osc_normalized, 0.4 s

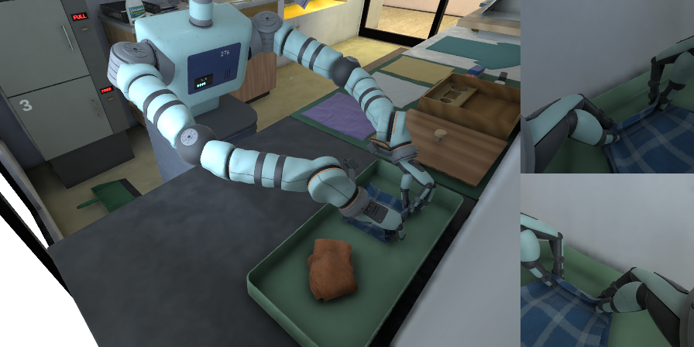R 792 -8 803, 18 46 -87, 97 6 23, 0, tips 13 32 106, 18 43 106, 3 42 107. L 786 85 802, 23 -42 -88, -97 -6 -23, 0, tips 12 -29 106, 18 -42 105, 3 -40 107. Base. Camera 909 -480 1310, -58 50 -65, 66 75 -1

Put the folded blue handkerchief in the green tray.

[0.010, -0.002, 0.003, 0.002, -0.007, 0.000, 1.00, -0.002, -0.030, 0.003, 0.004, 0.028, 0.010, -0.003, 0.037, 0.005, 0.009, 0.002, 0.006, -0.006, -0.007, 0.000, 0.99, 0.000, 0.042, 0.010, 0.004, -0.049, 0.014, -0.003, -0.046, 0.007, 0.000, 0.000, 0.000]
